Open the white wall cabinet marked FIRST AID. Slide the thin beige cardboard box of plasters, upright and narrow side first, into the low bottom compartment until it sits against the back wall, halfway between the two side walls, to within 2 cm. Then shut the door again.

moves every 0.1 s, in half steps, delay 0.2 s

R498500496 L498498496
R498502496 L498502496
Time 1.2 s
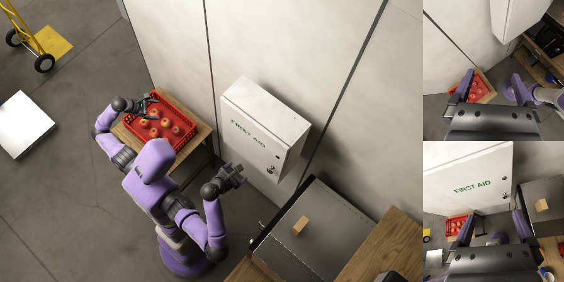C567 R510859374553561559568511427068e489864302 L424896462575564516510514401068e356909441

R499510497e494508498 L499512497e503516502
R499524497e491518496 L498524499e507530504
R498534496e491530496 L498534499e507540504
R497544498e493538496 L497544498e506548502
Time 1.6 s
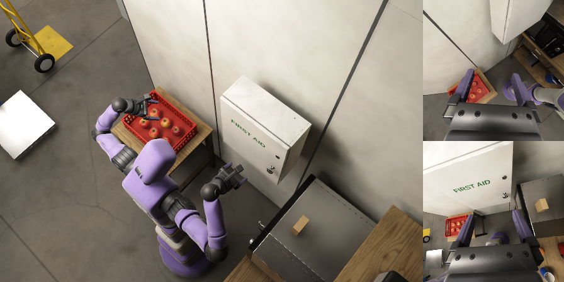C567 R510862374553561559568511427068e488866302 L424899462575564516510514401068e357913442

R497550498e496544495 L498550496e506554499
R498548496e498542496 L498546496e506550499
R499540497e497536498 L499538497e503542502
R499536497e496534500 L499538497e503540502
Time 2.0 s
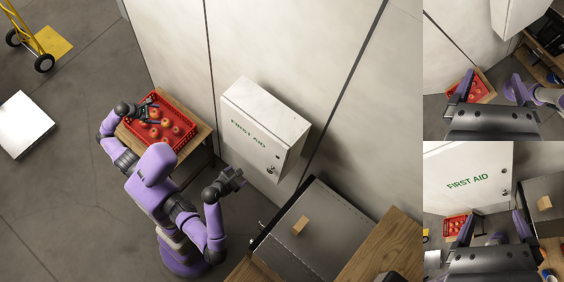C567 R510872374553561559568511427068e487876301 L424909462575564516510514401068e358924442

R498538496e496536500 L497540498e503542502
R498540496e496538500 L497540498e503542502
R497540498e496538500 L499538497e502540501
R497538498e496536500 L499536497e501538503
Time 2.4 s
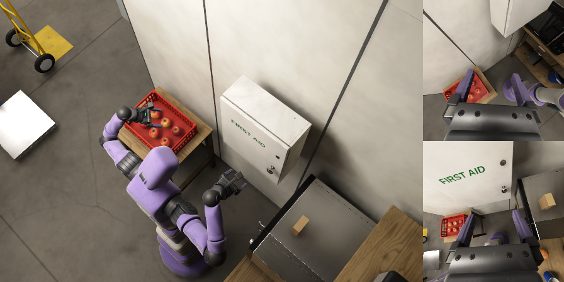C567 R510881374553561559568511427068e486884300 L424918462575564516510514401068e359934442

R499540497e496538500 L497538498e503542502
R499540497e494538498 L497540498e503542502
R499540497e494536498 L499540497e502542501
R498536496e496536500 L499538497e502538501
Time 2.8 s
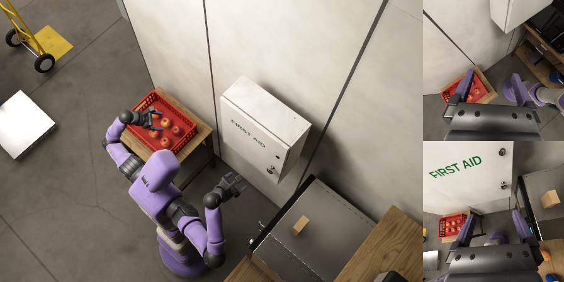C567 R510890374553561559568511427068e485892300 L424927462575564516510514401068e360943442

R498538496e496536500 L498538496e503540502
R498538496e494536498 L498536496e503540502
R498532496e493530500 L498530499e501534506
R498520499e489520502 L498520499e500522507
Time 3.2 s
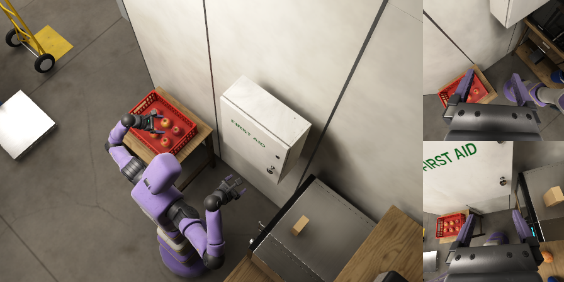C567 R510898374553561559568511427068e484901300 L424936462575564516510514401068e360952443

Re492506502 Le501510506
hold
R498500496
hold
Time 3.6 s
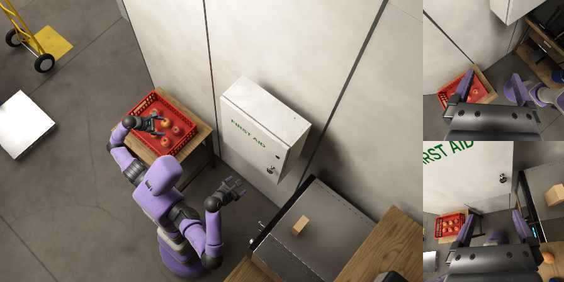C567 R510901374553561559568511427068e482903300 L424938462575564516510514401068e360955444

hold
hold
R499502502500496500500
R496506514499486502500
R492512531501470503500
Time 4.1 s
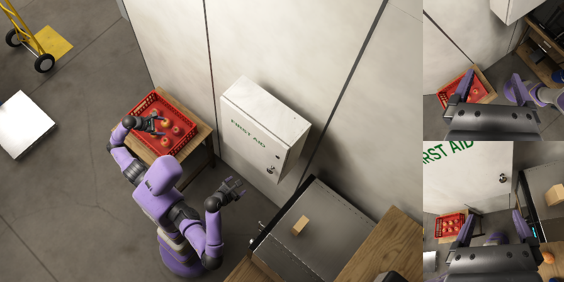C567 R510901374553561559568511428068e483903300 L424938462575564516510514401068e360955444

R491516544505456503500 L499500497
R489518555509446504500
R488516559516440505500
R490514560527436503500
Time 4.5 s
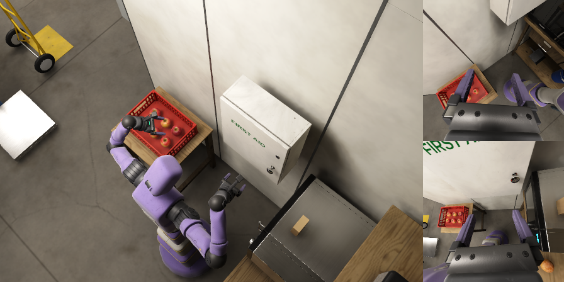C567 R509904383534561571584514448068e490907303 L424938462575564516510514401068e360955444

R500510555541440503500
R519506541554452501500
R545508526564470501500
R574516507567492500500e516604505 Le502498501
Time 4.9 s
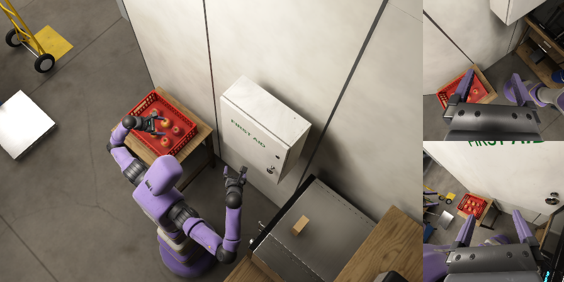C567 R509907396496542591597523494068e499920307 L424938462575564516510514401068e360955444

R603530481563518498500e491600492
R627554453555544495500e471594482
R637580424542562494500e455582474
R635606397522574495500e444566469
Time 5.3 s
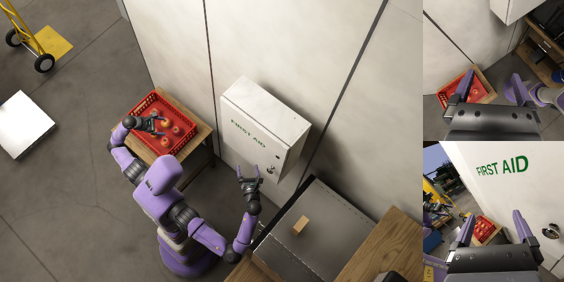C567 R528912396497495600598521504068e498942306 L424938462575564516510514401068e361955443

R622624374502582497500e436550466
R597632356485582497500e432536466
R570630347474576500500e432526468
R545616353469566504500e439514473
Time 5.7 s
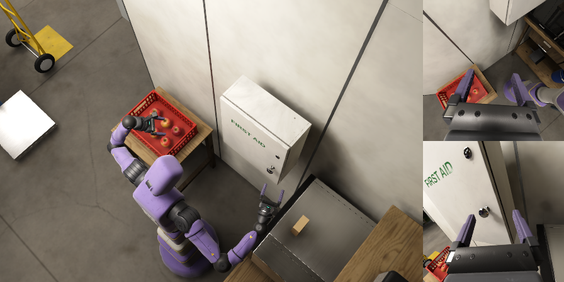C567 R556937371550482585586519453068e484955299 L424938461575564516510514401068e361955444

R522596369468554506500e449504479
R508570396472540506500e460498484
R503560426480528509500e473500490
R509530460491514503500e487500494
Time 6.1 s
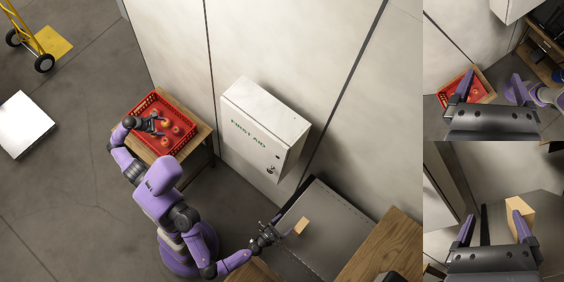C567 R564959341583499556556504417068e472956294 L423938462575564516510514401068e361955444

hold
hold
hold
hold
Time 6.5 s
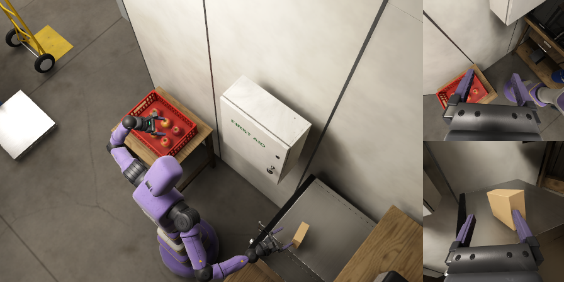C567 R565966333588506547547500412068e470956293 L425938462575564516510514401068e360955444

hold
hold
R498498499
R496498500
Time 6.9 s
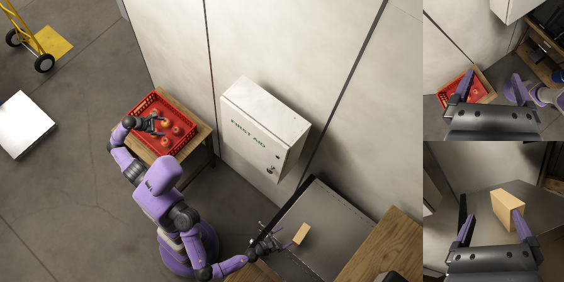C567 R565965334588505547548500412068e470956293 L424938462575564516510514401068e361955444

hold
hold
hold
L509498494504506498500
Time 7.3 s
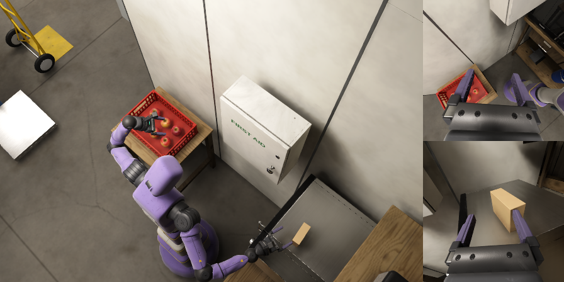C567 R564965334588505547548500412068e470956293 L424938462575564516510514401068e360955444

R498498499 L523498486510514495500
L547496475519526493500
L570496464526536488500
L585494457534542484500
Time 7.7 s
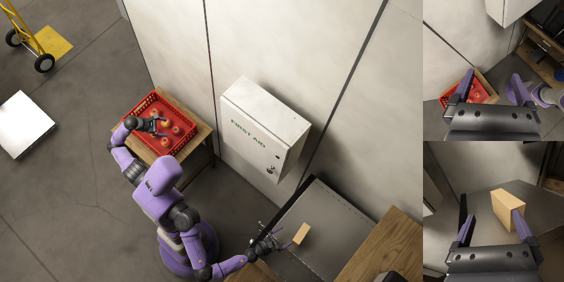C567 R564965334588505547548500412068e470956293 L433938458579560512496524403068e361954445

L592492452538546482500
R497498498 L593492451537546479500
L594492453537544476500e566510531
L595492452538542474500
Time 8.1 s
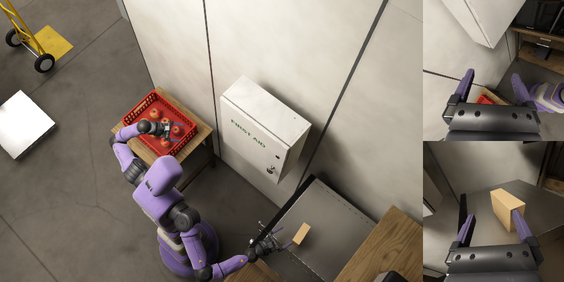C567 R564965333588505547547500412068e470956293 L451937449587549500473548416068e366950450

L596492450538540474500
L596492447537536476500
L596492443536528478500
L596492440532520480500
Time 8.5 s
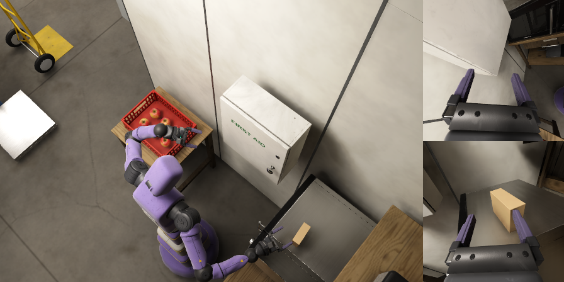C567 R565965333588505547547500412068e470956293 L473936439592535485463573443068e388956455

L596494440531514482500
L597494441531510484500
L597494441531508484500
L597494441531508484500
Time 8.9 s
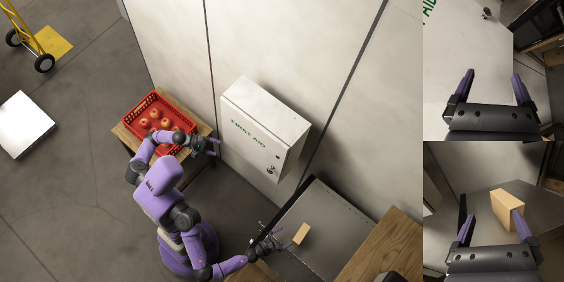C567 R565965333588505547547500412068e470956293 L495935426594527481468589467068e411958452

L596494440531508484500
L596494440531506484500
L594494442530506483500
L588494445529506485500
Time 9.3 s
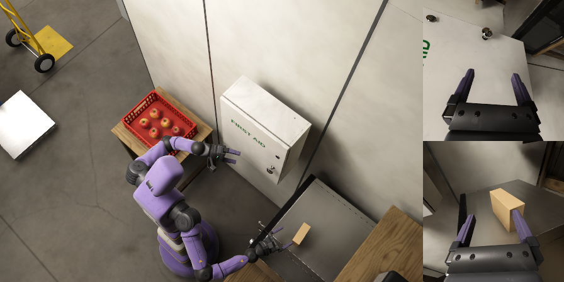C567 R565965333588505547547500412068e469956293 L520934411596521481478597494068e430955443

L576494452526504486500
L553496465518502490500
L529498481510502495500
L510498492507500497500
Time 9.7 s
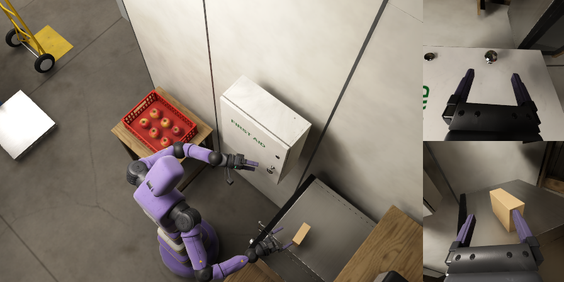C567 R565965333588505547547500412068e469956293 L535933403597516481486598510068e442949433

hold
L496498500
hold
hold
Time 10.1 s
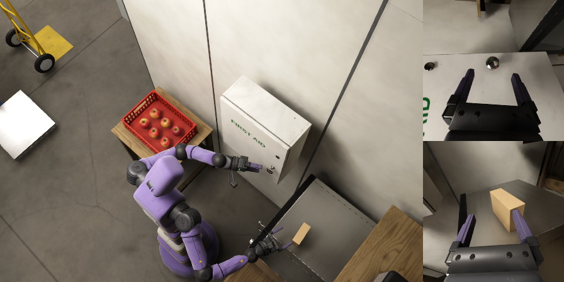C567 R564965333588505547548500412068e469956293 L537933402597515482487598513068e443948432

R492490497501500503500
R488480497504502505500
R483468496510504506500
R482456498516508508500 L494498501
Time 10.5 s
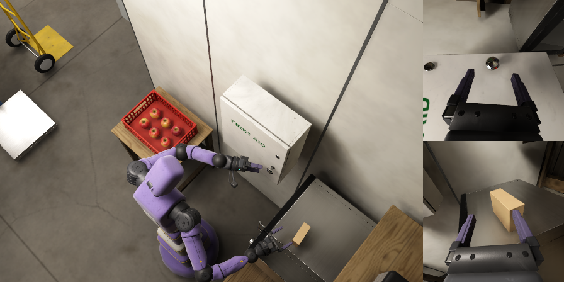C567 R564964333588507547547502412068e469954291 L537933401597516482487598513068e443948432

R488450504527518503500
R495450511535528497500
R500456514542534494500
R504464517544534495500
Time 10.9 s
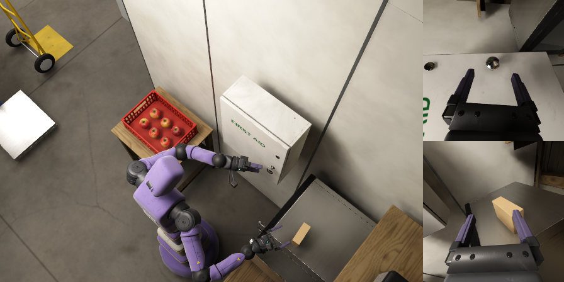C567 R562954334593501536535521409068e467953291 L537933402597515482487598513068e443948432

R508476510541530507500
R511488502538524522500
R510500495537520535500
R510506492537520543500
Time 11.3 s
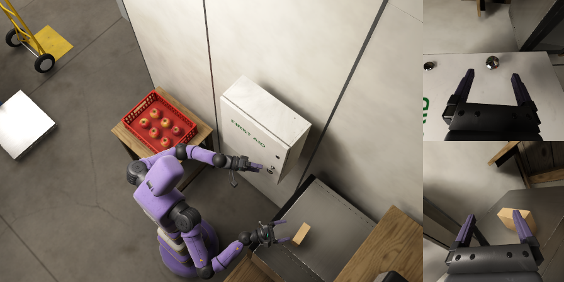C567 R564949336599499513512550414068e473961297 L537933402597516482487598512068e443948432

R510508492537522545500
R510508492540526545500
R508508491540530542500
R508508491540532542500
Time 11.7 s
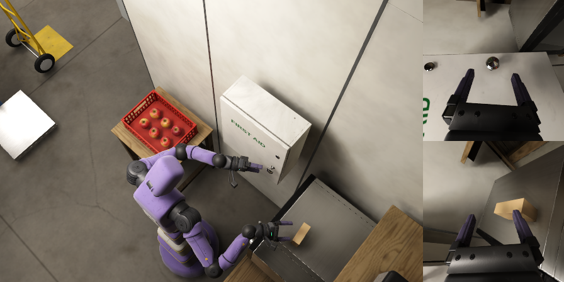C567 R568951334595530501478572434068e483955298 L537933402597516482487598513068e443948432

R508508491538534541500
R505506492538538541500
R504506491537542538500
R504506493536544537500
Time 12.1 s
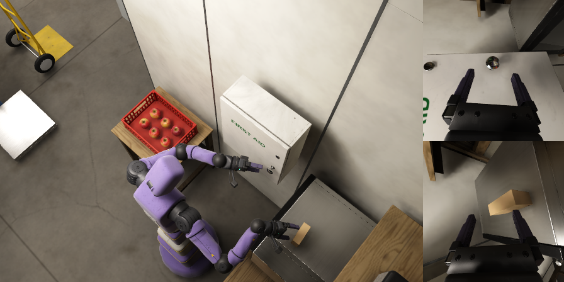C567 R571953333580559491441574467068e493947302 L537933402597516482487598513068e443948432

R504506493536546537500
R503504492534548536500
R503504492534550536500
R502502494531552534500
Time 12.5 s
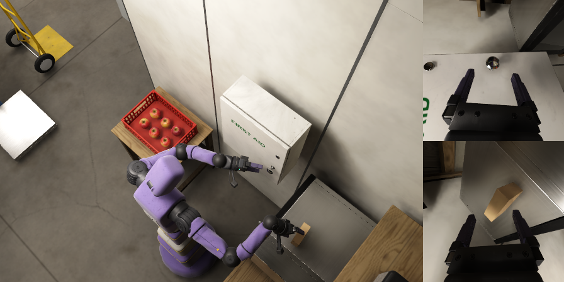C567 R573955331555582486418557510068e501932307 L537933402597516482487598513068e443948432

R499500494527550532500
R499500497525544528500
R497500501518532521500
R494498501510520511500
